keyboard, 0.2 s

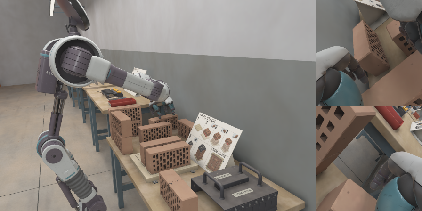R -44 598 1989, 16 98 12, -55 -1 83, 51, tips 22 9 153, 21 107 155, 8 54 93. L 72 597 2067, 17 98 11, -55 0 83, 52, tips 21 -8 153, 22 -107 154, 9 -55 93. Base. Camera 752, -1 25 97, 100 5 0

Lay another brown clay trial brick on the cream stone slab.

R> f14 L> f15
